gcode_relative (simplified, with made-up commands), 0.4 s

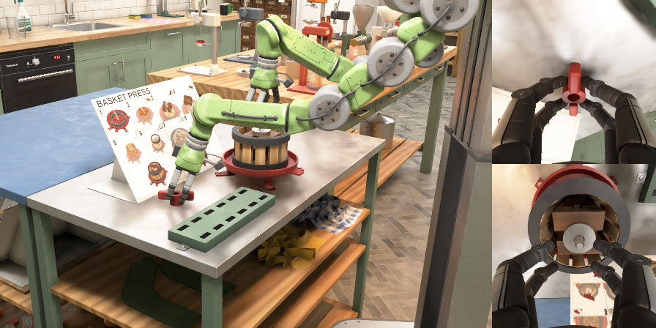R 480 -171 181, 10 -5 -99, 49 87 0, 53, tips 19 -34 147, 18 35 146, -18 33 146, -18 -33 146. L 693 93 26, 34 1 -94, -2 100 0, 19, tips 19 17 146, 18 -18 146, -18 -16 147, -18 16 147. Base. Camera 456 1428 630, 4 -93 -36, -100 -5 2

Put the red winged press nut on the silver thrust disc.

T1 G91 G1 X-2.6 Y-84.0 Z24.4 A-2.0 B-3.6 C0.1 S56.1
T1 M100 (thumb) -1.0 -0.5 0.0
T2 G91 G1 X0.0 Y0.0 Z0.0 A0.0 B0.0 C0.0 S0.0
T2 M100 (thumb) -0.1 -10.8 -4.6
T2 M100 (index) 0.0 16.0 -6.5
T2 M100 (middle) 0.0 17.0 -7.5
T2 M100 (ring) 0.0 -17.2 -7.4
